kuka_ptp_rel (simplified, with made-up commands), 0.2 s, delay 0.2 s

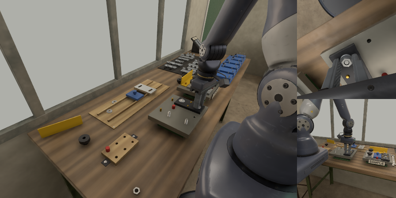R joints 43 35 119 1 25 149, 283 -203 79, 0 1 -100, 22 98 1, 25. Torso joints 535. Base. Camera 157 352 438, 48 -69 -54, -81 -58 2

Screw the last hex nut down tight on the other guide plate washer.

PTP_REL {A1 -0.56, A2 -2.82, A3 0.29, A4 -0.14, A5 2.60, A6 -0.57}
